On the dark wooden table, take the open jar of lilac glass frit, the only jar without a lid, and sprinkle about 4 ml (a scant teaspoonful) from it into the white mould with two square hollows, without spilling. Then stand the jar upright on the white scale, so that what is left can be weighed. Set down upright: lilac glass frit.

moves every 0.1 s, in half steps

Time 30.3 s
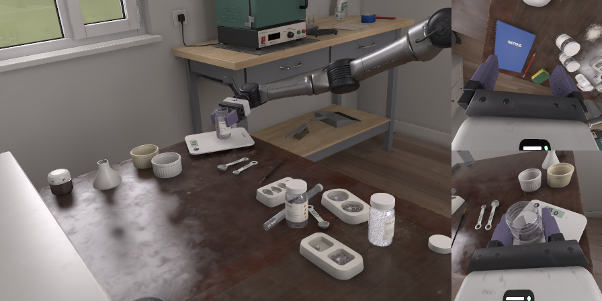C524 R483626598438521425423500564052e591601616 L623589347492600499420494560094e704557369

hold
hold
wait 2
R500502500
R500506502
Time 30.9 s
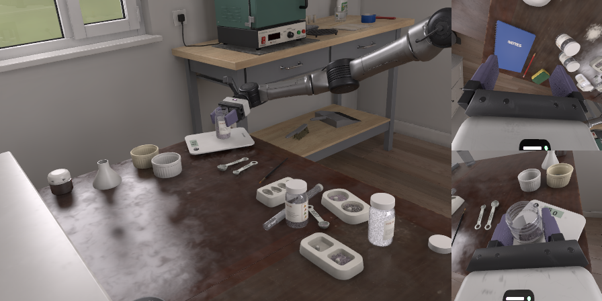C524 R483626599438521425423500564052e590601616 L623589347492600499420494560094e704557369

R500510500
R500510500
R500510500
R500500500
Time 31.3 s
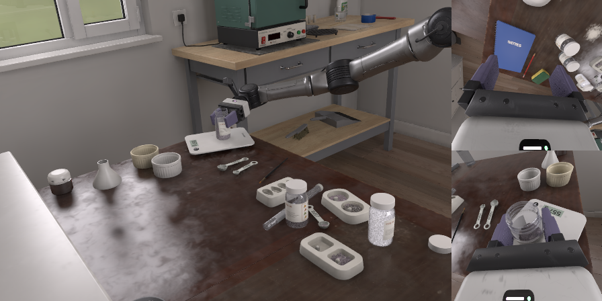C524 R483627599438520424423500564052e590602615 L622589347492600499420494560094e704557369

hold
hold
hold
hold
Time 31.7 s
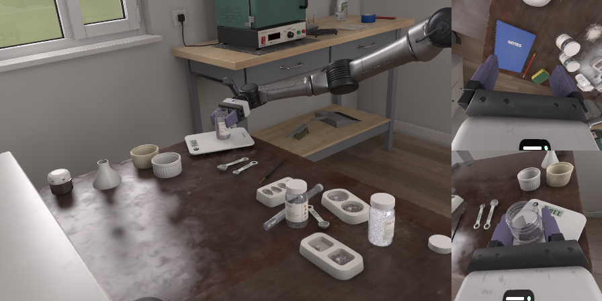C524 R483627599438521425423500564052e590602615 L623589347492600499420494560094e704557369

hold
R500500500500500500532
hold
hold
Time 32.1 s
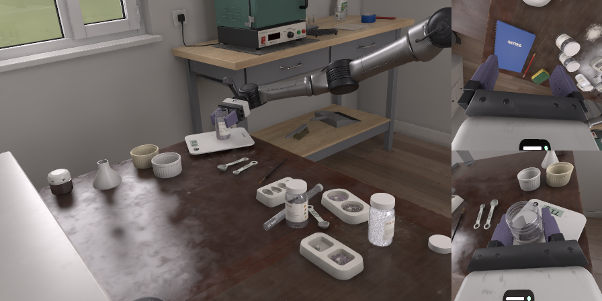C524 R483627599438521425423500564052e590602615 L623589347492600499420494560094e704557369

hold
hold
hold
R502500500500500500512
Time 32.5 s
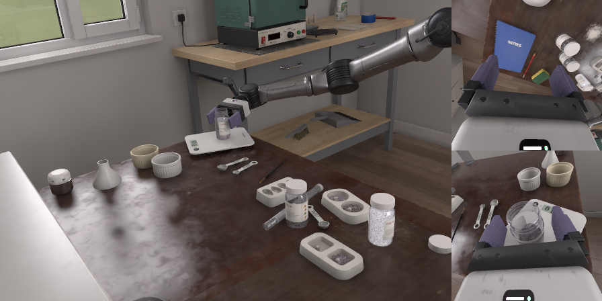C524 R483627599438521425423500564084e590602615 L623589347492600499420494560094e704557369

R515492517
R531480539
R544470555507500495500
R551460563514500488500
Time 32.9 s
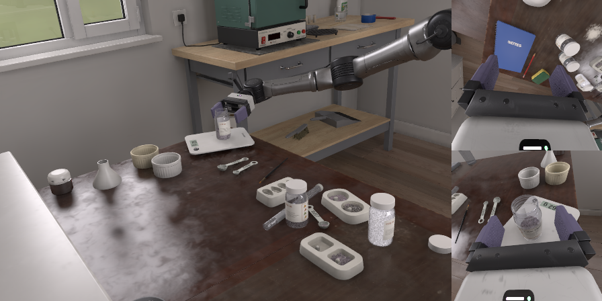C524 R488624604438521425423500564094e596599623 L622589347492600499420494560094e704557369

R550454560517500485500e550454560
R543452553517500485500e542456549
R537458542514500488500
R530464534510498492500
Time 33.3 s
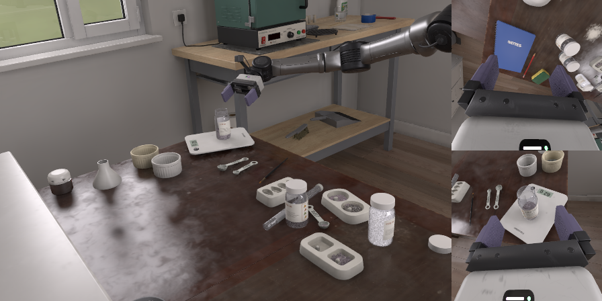C524 R499613617441538429423500564094e606589634 L623589347492600499420494560094e704557369

R518478522
hold
R500500500500500500500
hold
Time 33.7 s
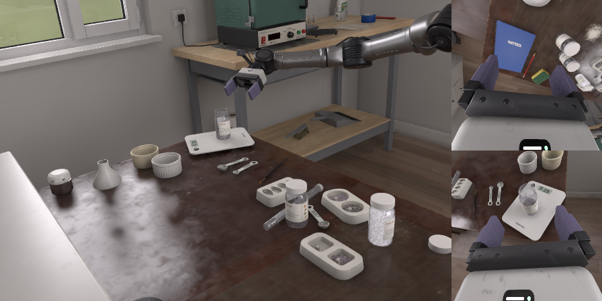C524 R501610620442541429423500564094e608588636 L623589347492600499420494560094e704557369

R500500500
hold
hold
hold
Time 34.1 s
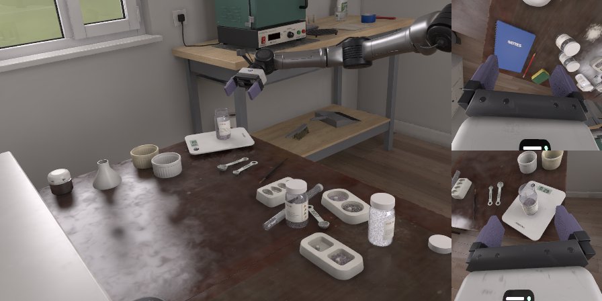C524 R501610620442541430423500564094e608588636 L623589347492600499420494560094e704557369

hold
hold
hold
hold
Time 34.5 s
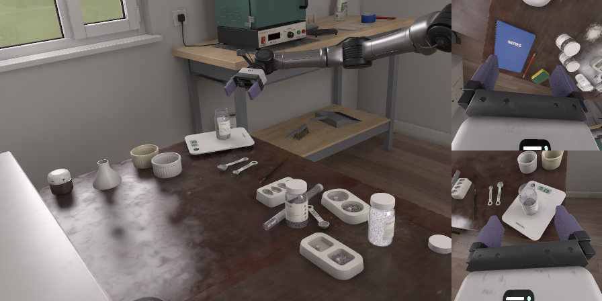C524 R501610620442541430423500564094e608588636 L623589347492600499420494560094e704557369

hold
hold
hold
hold
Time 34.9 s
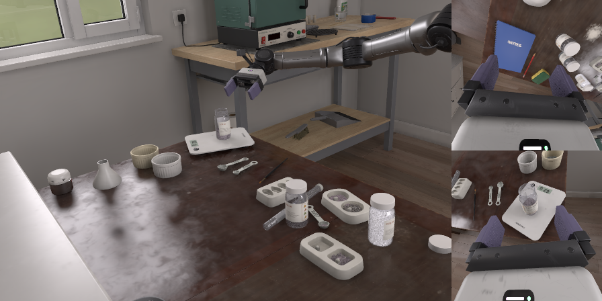C524 R501610620442541430423500564094e608588636 L623589347492600499420494560094e704557369

done
